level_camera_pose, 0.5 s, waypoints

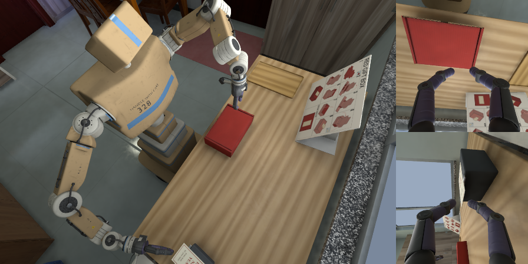R -202 881 -83, 98 12 -16, -12 99 2, 22, tips 0 -20 146, 0 19 147. L 119 750 529, 8 100 -4, 41 0 91, 29, tips 0 23 146, 0 -23 146. Base. Camera 962, -9 89 45, 100 10 0
R450720229598512484488599502022t500500500i500500500 L530688382508600496541500591029t500500500i500500500 B500500500

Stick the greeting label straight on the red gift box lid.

R457721228598511483490599502012t500505500i500495500 L530687382508600496541500591030t500501500
